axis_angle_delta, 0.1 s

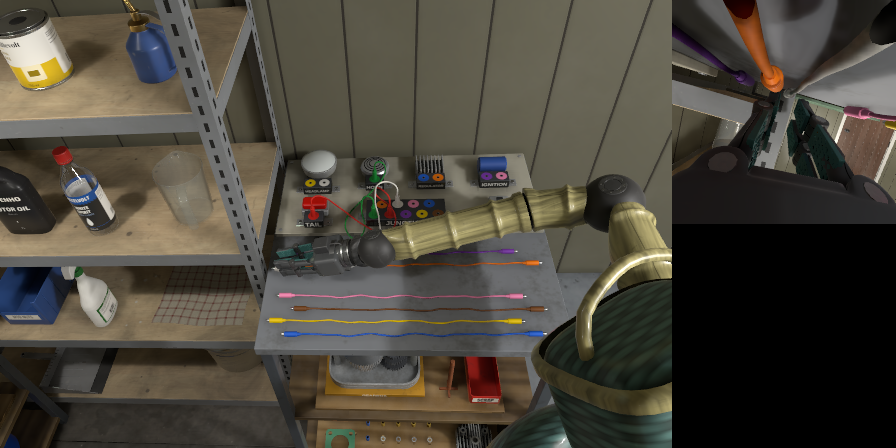R 751 342 858, 30 90 -30, -95 31 -1, 22. Base. Camera -71 274 1845, 68 -5 -73, -17 -98 -9

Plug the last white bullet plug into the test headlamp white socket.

position: 0.0 0.2 -0.7; rotation: 0.17 -0.78 -0.60 0.1
base: 0.0 0.0 0.0
